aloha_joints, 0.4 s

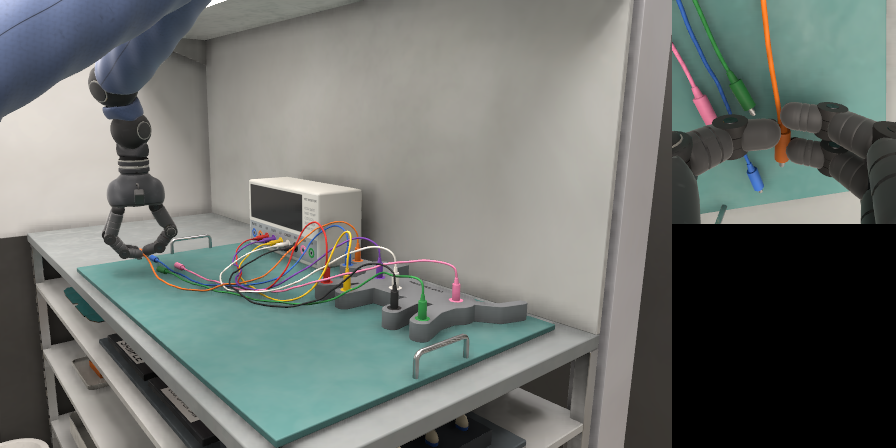R joints 128 18 -118 122 -57 20 42, 605 19 941, 4 4 -100, -86 50 -1, 1, tips 0 -14 158, 15 7 160, -15 13 160. Torso joints 555. Base. Camera -11 -1005 1230, 76 61 -19, 63 -78 0
[2.239, 0.316, -2.061, 2.132, -0.989, 0.355, 0.740, 0.01, 0.000, -0.014, 0.158, 0.015, 0.007, 0.160, -0.015, 0.013, 0.160, 0.555, 0.000, 0.000, 0.000]

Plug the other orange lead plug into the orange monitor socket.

[2.212, 0.205, -2.112, 1.845, -1.126, 0.441, 1.025, 0.00, 0.000, 0.003, 0.148, 0.015, -0.008, 0.151, -0.015, -0.002, 0.152, 0.554, 0.000, 0.000, 0.000]
